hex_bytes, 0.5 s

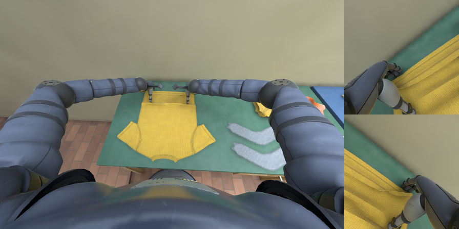R 107 604 531, 0 100 3, 5 -3 100, 95, tips 15 -12 123, 21 99 126, 4 98 126, -13 98 122, -28 98 105. L -141 604 545, 1 100 3, -6 3 -100, 96, tips 16 13 123, 21 -99 126, 4 -98 125, -13 -98 122, -27 -96 107. Base. Head 3 58. Camera 1419, 0 85 53, 100 0 0

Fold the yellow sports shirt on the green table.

8088937F284B7FB80000080281480C80082A7F17FF8217F47FF8328027FE8277F48057797F47A78027FE0008037F080E8017DC7F58007C97FE7FF7D08027EE7C77DA800800800800800
